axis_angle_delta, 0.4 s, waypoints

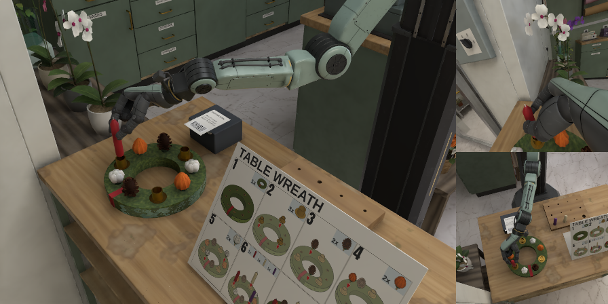R 793 -353 148, 74 -2 -67, -2 -100 0, 6, tips 20 39 148, 21 74 150, 8 54 76, -14 52 68. Camera 1199 553 810, -51 -60 -61, -75 66 -1

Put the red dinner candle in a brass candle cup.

position: 0.0 0.1 -1.0; gripper: 0.0; thumb: 0.1 0.9 -0.2; index: 0.1 -0.9 -0.2; middle: 0.0 -0.1 0.1; ring: 0.0 -0.1 0.1
